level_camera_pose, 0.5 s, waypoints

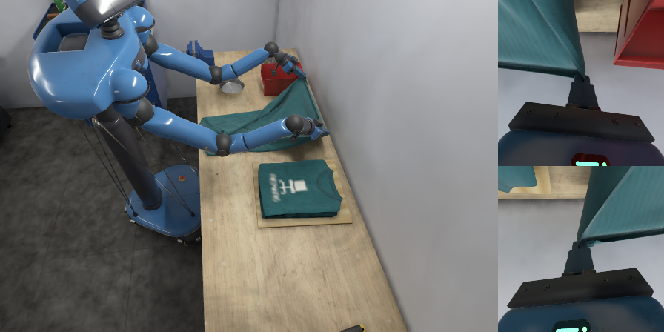R 370 934 867, 74 58 35, -42 -1 91, 2. L 315 933 1279, 81 57 -14, 17 0 99, 3. Base. Camera 1991, 2 81 58, 100 -3 0
R592733467574558535458499591002 L579733570581557486517500599003 B500500500

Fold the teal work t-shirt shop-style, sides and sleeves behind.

R597736477576557531462500592000 L586735561581557490512499599005
